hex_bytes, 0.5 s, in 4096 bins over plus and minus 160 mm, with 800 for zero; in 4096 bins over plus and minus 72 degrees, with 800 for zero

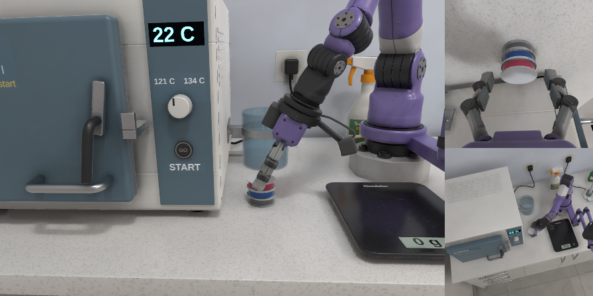R 62 213 533, -43 90 12, -28 0 -96, 66. Camera 259, -1 29 96, 100 3 0

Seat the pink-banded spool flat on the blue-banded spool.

7F5808574800800800012
